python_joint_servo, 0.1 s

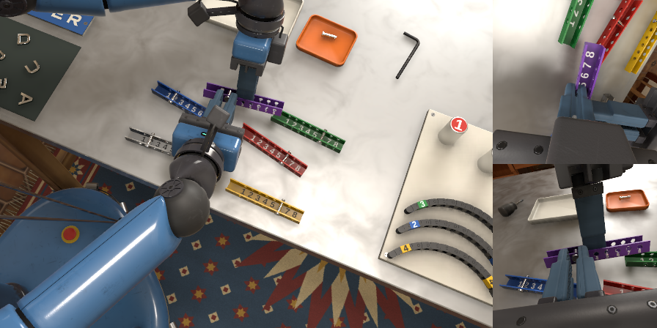R joints -19 -6 85 60 -32 112, 493 38 70, 60 69 -41, 75 -66 -1, 11. L joints -11 32 52 20 -97 -29, 533 43 61, -27 -30 -92, -60 -69 40, 2. Torso joints 767. Camera 346 -296 792, 17 29 -94, 90 -44 3
right.servo_j([-0.333, -0.099, 1.489, 1.044, -0.555, 1.959])
right.gripper.move(0.011)
left.servo_j([-0.199, 0.561, 0.912, 0.357, -1.698, -0.510])
left.gripper.move(0.002)
torso.move(0.767)

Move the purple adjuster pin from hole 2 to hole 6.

right.servo_j([-0.335, -0.097, 1.487, 1.041, -0.552, 1.961])
right.gripper.move(0.000)
left.servo_j([-0.199, 0.560, 0.913, 0.360, -1.703, -0.505])
left.gripper.move(0.000)
